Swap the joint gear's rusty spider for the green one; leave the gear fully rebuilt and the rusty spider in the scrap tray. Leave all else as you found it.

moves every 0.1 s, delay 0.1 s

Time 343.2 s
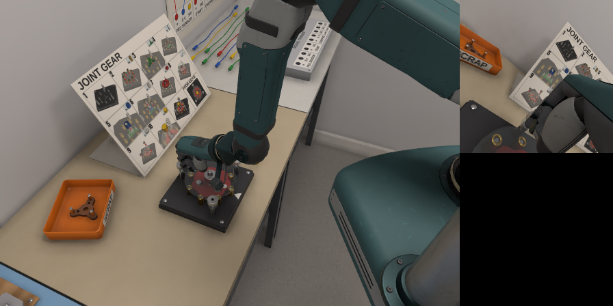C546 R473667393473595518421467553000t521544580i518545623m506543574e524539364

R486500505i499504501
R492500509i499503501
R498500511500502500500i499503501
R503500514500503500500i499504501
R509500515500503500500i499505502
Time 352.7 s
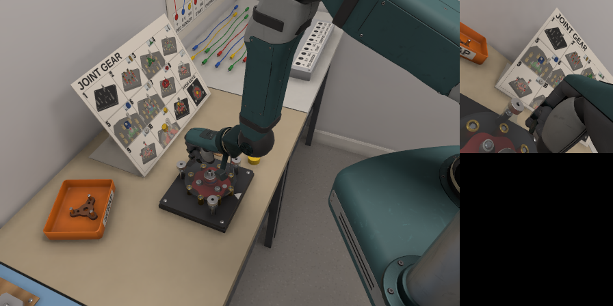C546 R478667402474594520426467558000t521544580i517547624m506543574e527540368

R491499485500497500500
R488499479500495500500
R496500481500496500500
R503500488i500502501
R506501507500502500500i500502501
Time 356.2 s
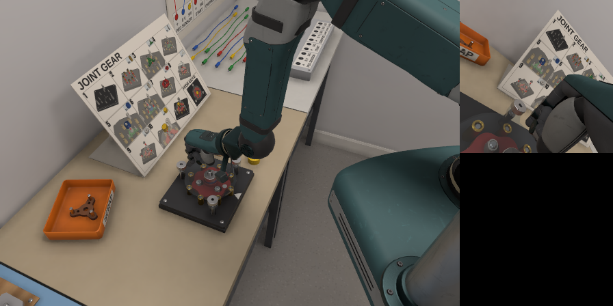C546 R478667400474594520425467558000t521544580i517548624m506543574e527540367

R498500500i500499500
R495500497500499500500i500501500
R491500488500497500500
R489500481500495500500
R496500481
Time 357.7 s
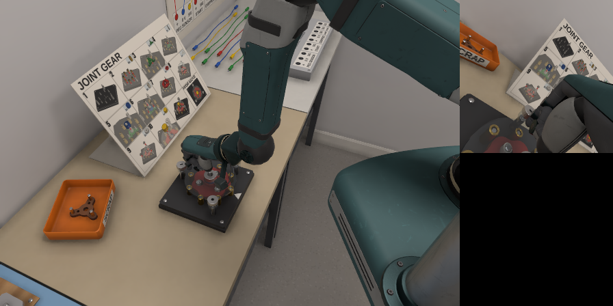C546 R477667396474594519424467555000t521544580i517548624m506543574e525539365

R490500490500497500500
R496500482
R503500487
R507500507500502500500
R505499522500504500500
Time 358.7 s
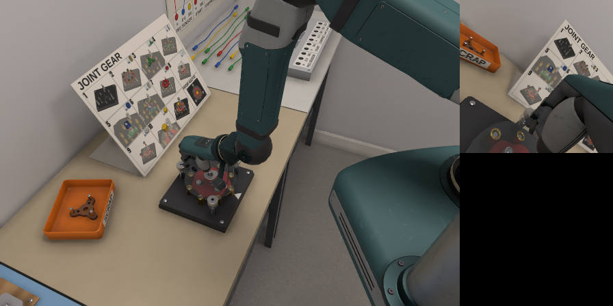C546 R475667394473594519422467554000t521544580i517547624m506543574e524540364

R510485494
R518480490
R526478484
R533482478
R538488473
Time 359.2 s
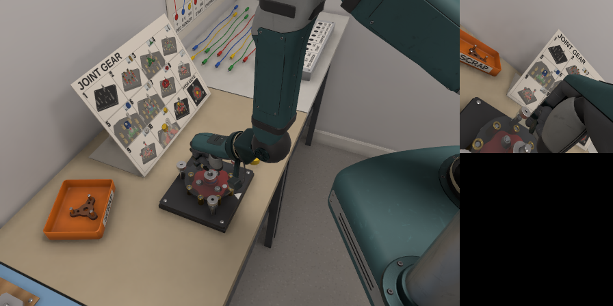C546 R485658387473594519422467554000t521544580i517548625m506543574e527531362

R538499470500499500500
R534509469500498500500
R522518475
R509521484499498500500
R498519493
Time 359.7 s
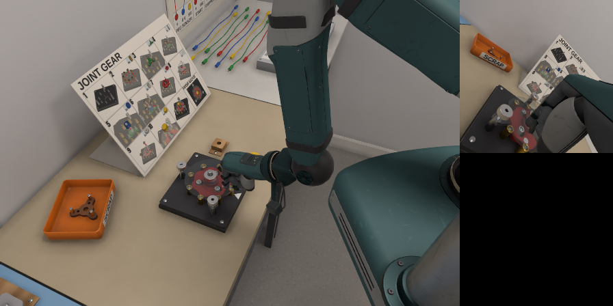C546 R500661373472594518421467552000t521544580i517548625m506543574e526533361

R493514499500499500500
R495507501
R498503500
hold
hold
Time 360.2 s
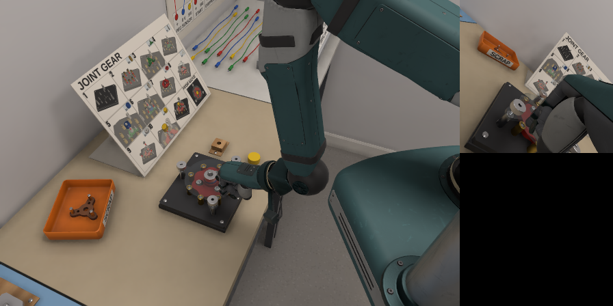C546 R498666372472594517420467551000t521544580i517548625m506543574e523539361

R499499499500499500500
R497499497
R492499488500496500500
R490499479500494500500
R498500480500495500500
R504500488
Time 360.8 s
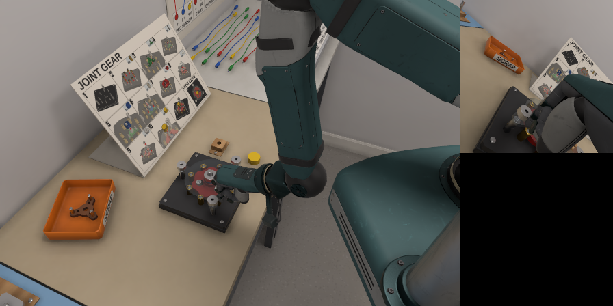C546 R496666368472595516418468547000t521544580i518544623m506543574e521539358

R506501508500503500500
R503500522500505500500
R496500510500501500500
R492500489500496500500
R497500482500496500500
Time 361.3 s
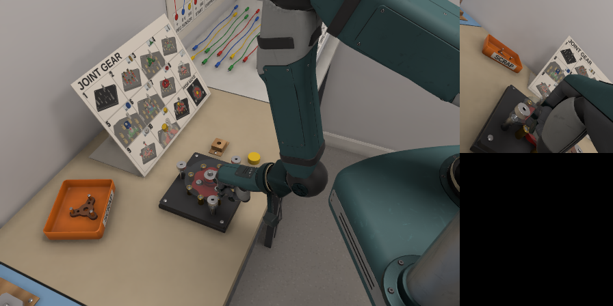C546 R497666370472595516419467548000t521544580i517548625m506543574e521539359

R504500489
R506500508500503500500
R503500522500505500500
R496500509500502500500
R492500489500496500500
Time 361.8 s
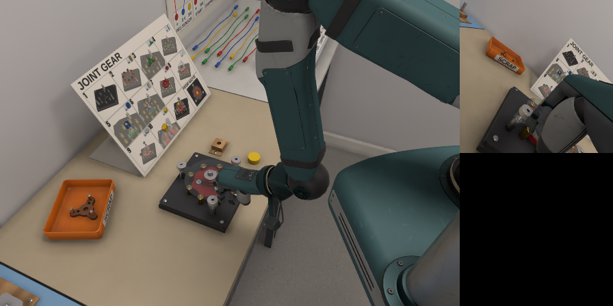C546 R497666369472594517419467548000t521544580i517548625m506543574e521539359

R498499482
R504500489500498500500
R506501508500503500500
R503500522500505500500
R496500509500501500500
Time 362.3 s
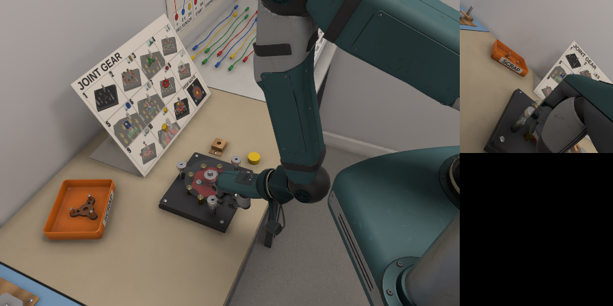C546 R497666367472595516418467547000t521544580i517548624m506543574e520540358

R491500488500496500500
R497500482500496500500
R504500489
R507500509500503500500
R503500522500505500500
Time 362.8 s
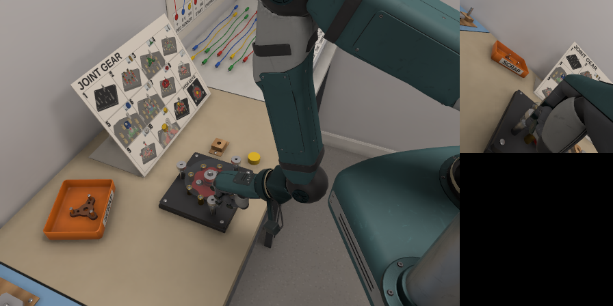C546 R496666365471595516417467545000t521544580i517548624m506543574e520539357

R495500509500501500500
R492500488500496500500
R498500482500496500500
R504500489
R506500509500503500500
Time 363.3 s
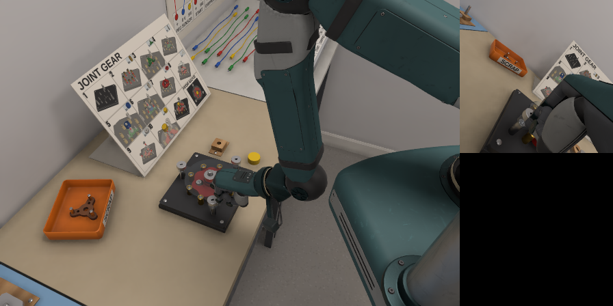C546 R496666366471595516417467545000t521544580i517547624m506543574e520539357

R503500522500505500500
R496500509500502500500
R492500488500496500500
R497499482
R504500489
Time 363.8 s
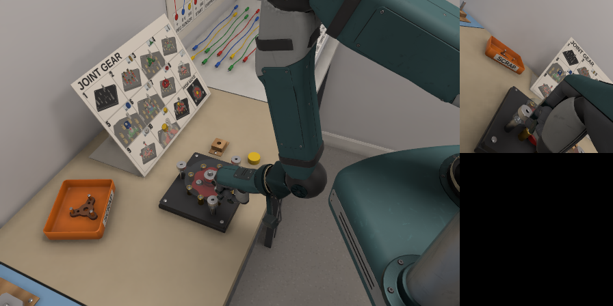C546 R496666368472595516418468547000t521544580i518545623m506543574e521539358

R506501509500503500500
R503500522500505500500
R496500509500501500500
R492500488500496500500
R498500482500496500500
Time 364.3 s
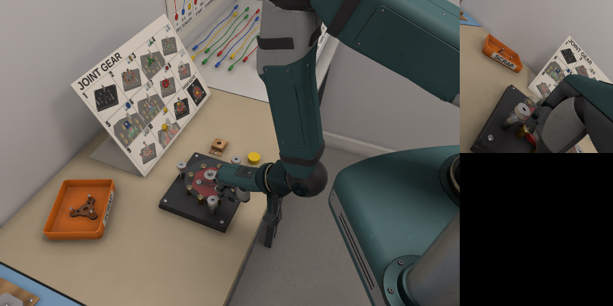C546 R497666370472595516419467548000t521544580i517548624m506543574e521539359

R504500489
R506500508500503500500
R503500522500505500500
R495500510500501500500
R491500488500496500500
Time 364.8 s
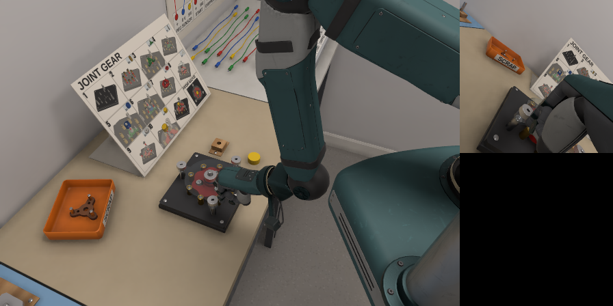C546 R497666369472595517419467548000t521544580i517548625m506543574e521539359

R498499482500496500500
R504500489
R506501508500503500500
R503500522500505500500
R496500509500501500500
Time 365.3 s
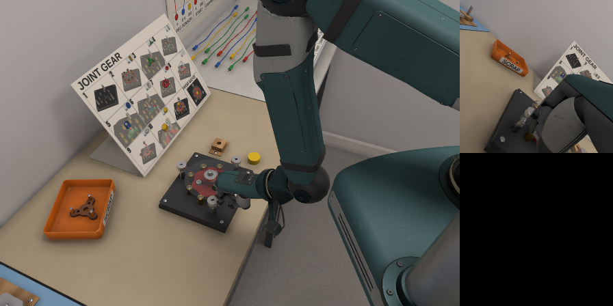C546 R497666367472595516418467547000t521544580i517548624m506543574e520540358

R492500488500496500500
R498500482500496500500
R504500489
R506500508500503500500
R503500522500505500500
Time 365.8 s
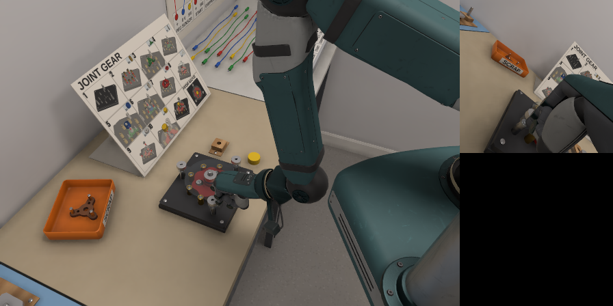C546 R496666365471595516417467545000t521544580i517548624m506543574e520540357

R496500510500501500500
R491500489500496500500
R498499482500496500500
R504500489
R506501508500503500500
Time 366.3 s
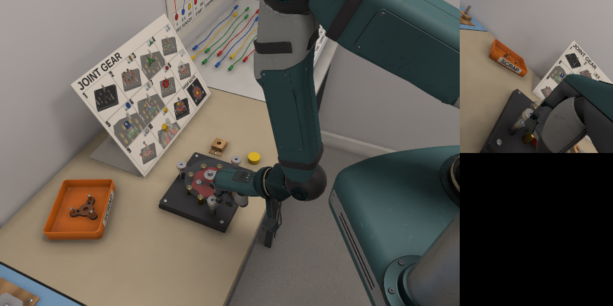C546 R496666366471595516417467545000t521544580i517547624m506543574e520539357

R503500522500505500500
R496500509500502500500
R492500488500496500500
R498500482
R504500489
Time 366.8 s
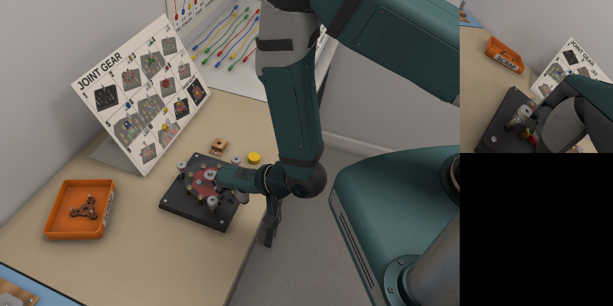C546 R496666368472595516418468547000t521544580i518545624m506543574e521539358

R507500509500503500500
R506500525500506500500
R503500522500505500500
hold
hold
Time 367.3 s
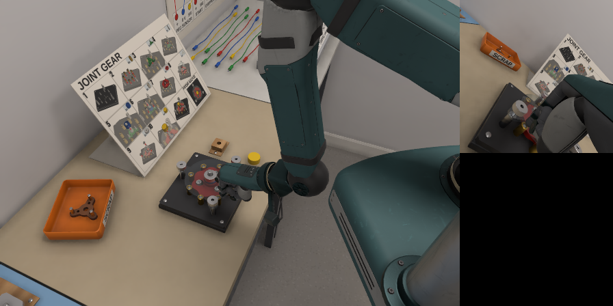C546 R498666372472595517420468550000t521544580i517548625m506543574e522539361

hold
hold
R500500501
hold
R500500501
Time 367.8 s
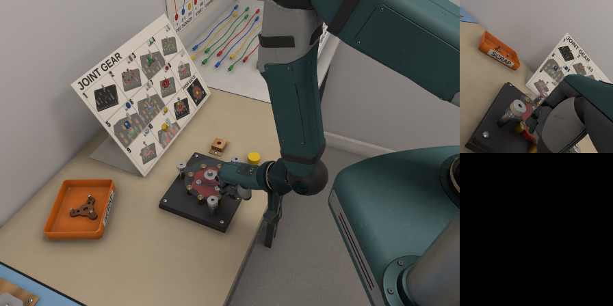C546 R498666372473595517420467550000t521544580i517548625m506543574e522539361

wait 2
R500500500500500500500
hold
R500500499
R498500498
R495500492500498500500
R491500482500495500500
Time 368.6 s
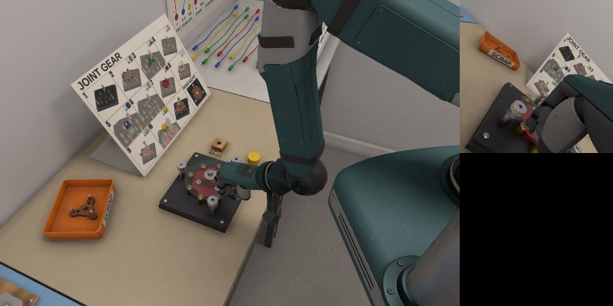C546 R497667372472595517420467550000t521544580i517548625m506543574e522539361

R494499478500494500500
R501500482500496500500
R505501497500500500500
R505500518500505500500
R500500518
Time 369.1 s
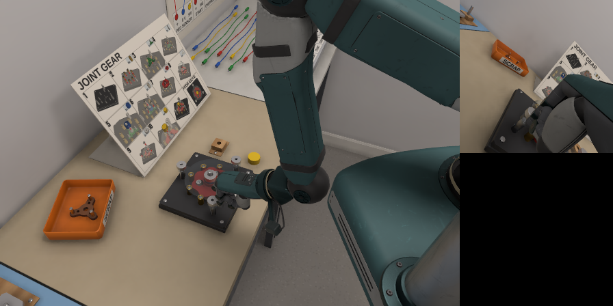C546 R497666366472595516417467546000t521544580i517548624m506543574e520540357

R492500498500499500500
R493500483500495500500
R501499483
R506500499500501500500i499504501
R505500519500505500500i500501500
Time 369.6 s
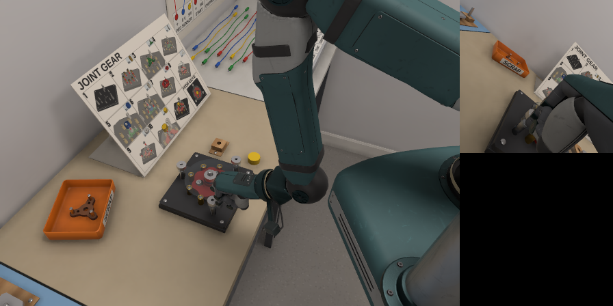C546 R496666365471595515417468545000t521544580i517548624m506543574e520540357

R499500518
R493500497500498500500
R494500483500495500500i500502501
R502500484i499505502
R507500499500501500500i500502501
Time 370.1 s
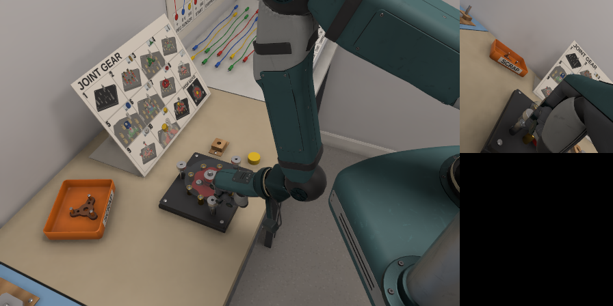C546 R496666366471595516417467545000t521544580i518546624m506543574e520539357

R505500518500505500500i500501500
R499500517
R492500497500498500500
R494500484500495500500i500499500
R501499484
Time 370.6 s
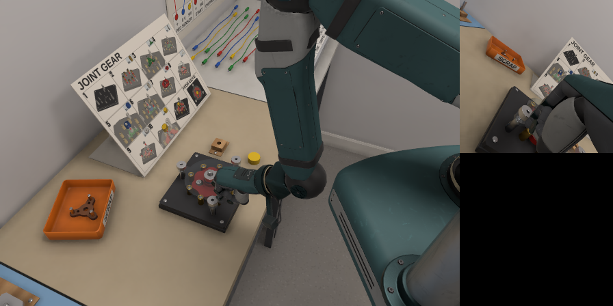C546 R496667367472595516418468546000t521544580i518544623m506543574e521539359

R506500498500500500500
R505500518500505500500i500501500
R500500518
R493500498500498500500
R494500483500495500500
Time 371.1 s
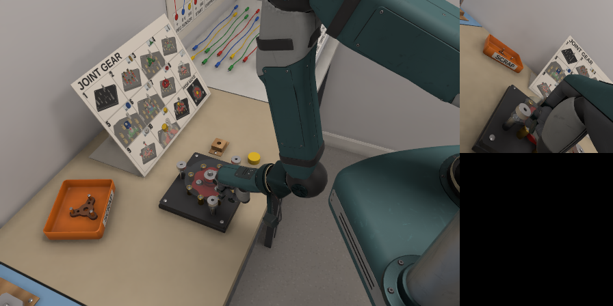C546 R497667370472595516419468548000t521544580i518546624m506543574e521539360

R502500483i499505502
R507500499500501500500
R505500519500505500500i499502501
R499500518
R492500497500498500500
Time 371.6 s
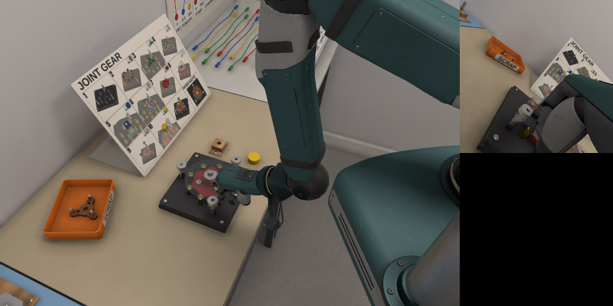C546 R497667370472595517419467549000t521544580i517548625m506543574e521540359

R494500483500495500500
R501500483
R506500498500500500500
R505500518500505500500
R499500518500504500500
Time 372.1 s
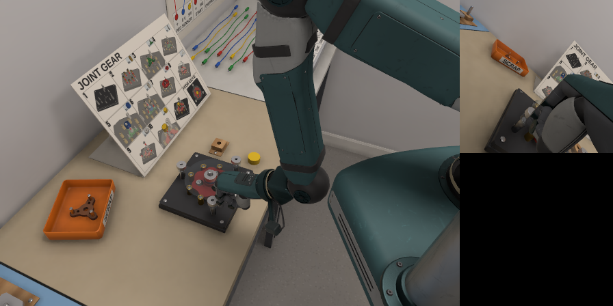C546 R497667366472595516418468546000t521544580i517548624m506543574e520540357

R492500498500498500500
R494500484500495500500
R501499483i500502501
R506500498500500500500i500502501
R506500518500505500500i500501500
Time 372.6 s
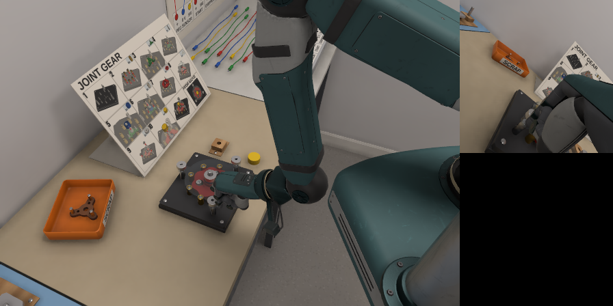C546 R496667365471595515417468545000t521544580i517547624m506543574e520540357

R500500518500504500500
R492500498500498500500
R493500483500495500500
R502500483i499505502
R507500499500501500500
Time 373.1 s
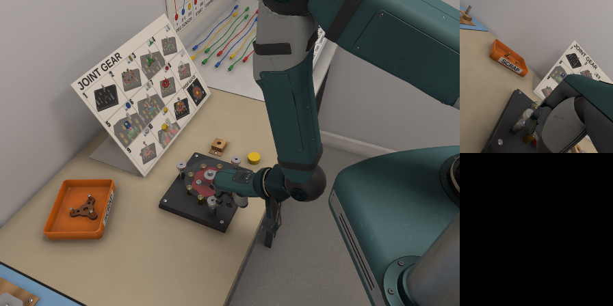C546 R496667365471595515417468545000t521544580i518545624m506543574e520539357

R505500519500505500500i500502501
R499500518
R493500497500498500500
R494500483500495500500
R501500483i499503501
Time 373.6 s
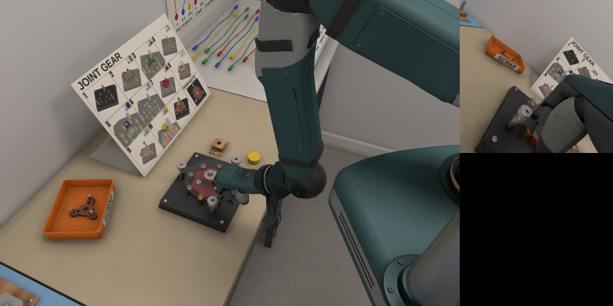C546 R496667368472595516418468547000t521544580i518544623m506543574e521539359

R506500498500500500500i499503501
R505500518500505500500
R499500518
R492500498500498500500
R494500483501495500500
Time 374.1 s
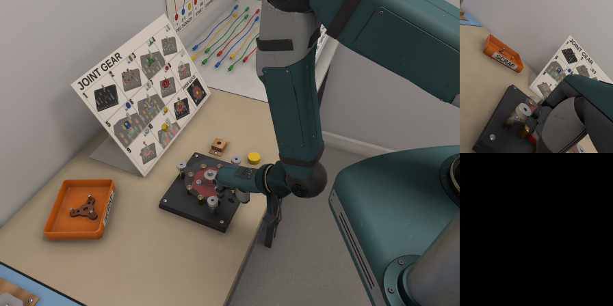C546 R497667370472595516419468548000t521544580i517548625m506543574e521540360

R501500483
R506501498500501500500
R505500518499505500500
R499500518
R492500498500498500500
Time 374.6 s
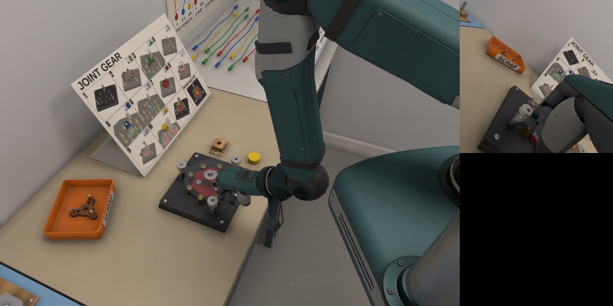C546 R497667369472595516419467549000t521544580i517548625m506543574e521540359

R494500483501495500500
R501499483
R506500498500501500500
R507500519500505500500
R505500525500506500500
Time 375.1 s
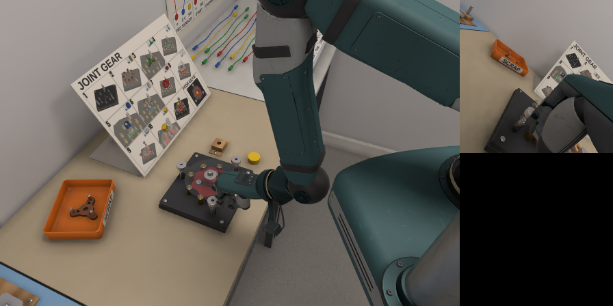C546 R497667366472595516418467546000t521544580i517548625m506543574e520540357

R502500515500504500500
hold
hold
hold
hold
